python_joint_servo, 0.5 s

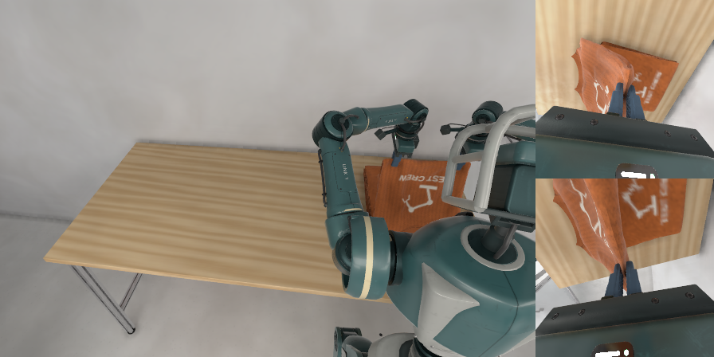R joints 108 34 -96 88 -81 91 -37, 522 -154 1078, 11 0 -99, 99 1 11, 8. L joints 118 15 -112 80 -66 79 148, 520 49 1077, 11 1 -99, 99 0 11, 7. Torso joints 401. Base. Camera -356 341 1751, 73 13 -67, 15 -99 -4
right.servo_j([1.878, 0.588, -1.673, 1.531, -1.408, 1.584, -0.645])
right.gripper.move(0.008)
left.servo_j([2.065, 0.257, -1.959, 1.391, -1.154, 1.382, 2.589])
left.gripper.move(0.007)
torso.move(0.401)
base.move(0.000, 0.000, 0.000)

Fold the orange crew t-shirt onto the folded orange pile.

right.servo_j([1.865, 0.578, -1.678, 1.508, -1.420, 1.571, -0.661])
right.gripper.move(0.004)
left.servo_j([2.050, 0.251, -1.964, 1.375, -1.164, 1.366, 2.581])
left.gripper.move(0.005)
